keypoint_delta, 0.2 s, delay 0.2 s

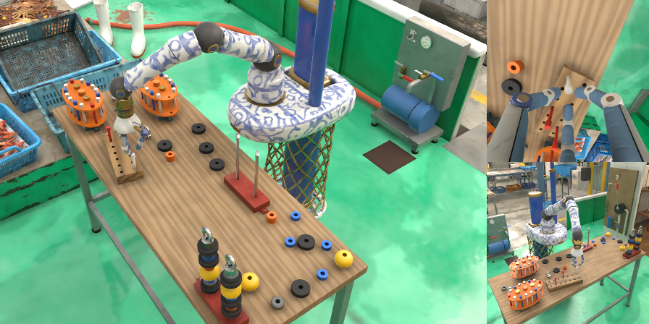R -387 1185 1397, 0 100 0, -95 0 -32, 26, tips 0 -21 146, 18 10 147, -18 11 147. Base. Camera 1326, 1 67 74, 100 -1 0

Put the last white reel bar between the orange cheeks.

R500502500504499500496499497t500500500i500500500m500500500 B500500500
